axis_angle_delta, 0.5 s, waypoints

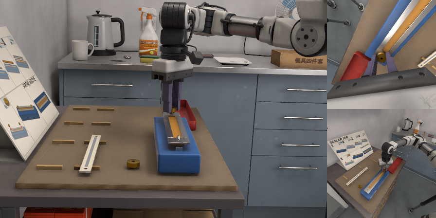R 578 220 94, -1 0 -100, 40 92 0, 25. Base. Camera 316 1296 349, 25 -94 -23, -96 -26 4

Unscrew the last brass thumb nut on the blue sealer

position: 0.1 -0.1 0.0; rotation: 0.01 0.00 1.00 64.9; gripper: 1.9
base: 0.0 0.0 0.0
